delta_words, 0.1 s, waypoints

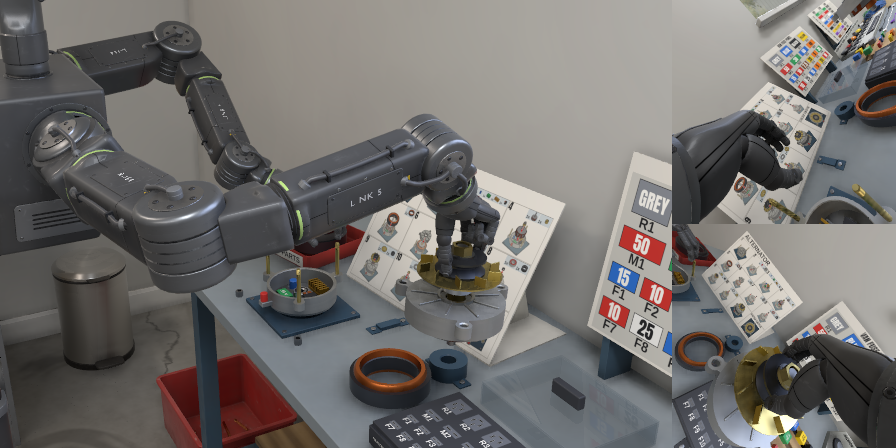R 158 481 1010, 0 100 0, 61 0 79, 48, tips 12 13 104, 22 74 105, 6 73 105, -8 36 47, -18 35 42. L -20 623 1408, 40 92 -4, -90 40 14, 34, tips 13 -16 105, 18 -63 105, 4 -63 106, -10 -63 102, -23 -64 92. Base. Camera 795, 0 39 92, 100 0 0

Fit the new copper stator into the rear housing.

R left 2 up 9 away 1 tipaway 0 close 15t507552472i495468494m499468490r500500500l501499501 L right 8 near 47 tipaway 1 tipright 1 open 1t500499500i500501500m500500500r500501500l500500500 B500500500
